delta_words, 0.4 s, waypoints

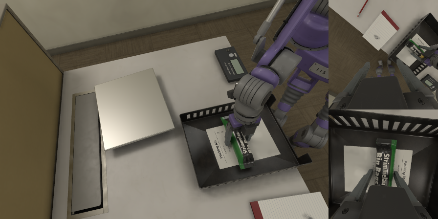R 186 653 233, 3 99 -17, -98 0 -19, 62. L 361 413 77, 0 100 0, -83 0 55, 80. Camera 1428, -9 87 49, 99 10 0

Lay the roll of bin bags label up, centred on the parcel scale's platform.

R right 0 tipaway 0 close 17
